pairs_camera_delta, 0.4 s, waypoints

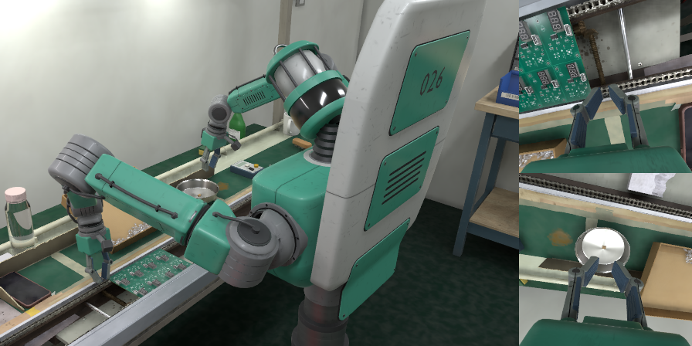R -170 -24 1854, -22 83 52, -61 30 -73, 24. L -422 276 1468, 8 94 32, -60 30 -74, 13. Base. Camera 908, 6 -91 -42

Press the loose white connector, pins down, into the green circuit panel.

R: position x=+1 y=+0 z=+0 | L: position x=+54 y=-26 z=-2 rotation rx=-2.4 ry=+24.5 rz=+13.6 grip=-4 | base forward=+0 left=+0 turn_left=+0.0
